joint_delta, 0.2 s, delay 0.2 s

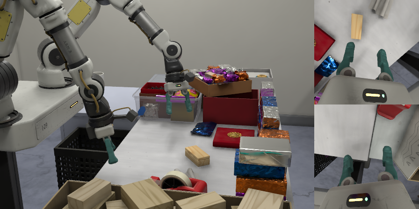R joints 1 15 13 142 -7 12 -4, 351 -109 134, 19 7 -98, 39 -92 1, 72. L joints 37 35 33 108 2 35 -73, 488 184 168, 17 -30 -94, -88 -47 0, 54. Torso joints 636. Camera 710 -1063 605, -22 92 -31, 97 22 -2

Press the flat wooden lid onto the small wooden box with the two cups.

done
